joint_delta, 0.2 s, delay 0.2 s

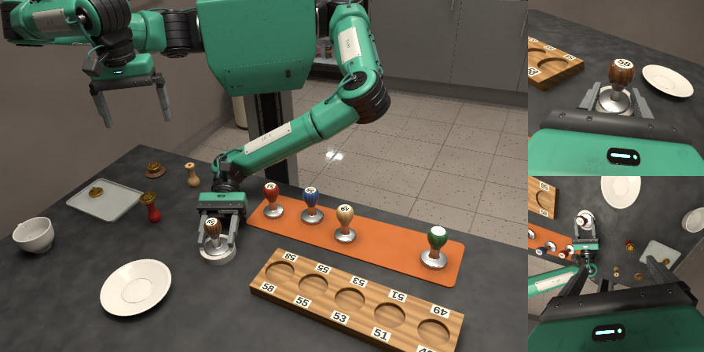R joints 120 46 -101 98 112 -98 51, 575 -257 1169, 0 0 -100, 0 -100 0, 110. L joints 81 -1 -116 89 1 -80 -66, 662 -139 890, 96 -15 -25, -15 -99 0, 56. Torso joints 621. Camera 1359 23 1548, -81 -4 -58, 3 99 -11

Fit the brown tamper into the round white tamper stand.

R500500500501500500500500 L504507504547502461497512
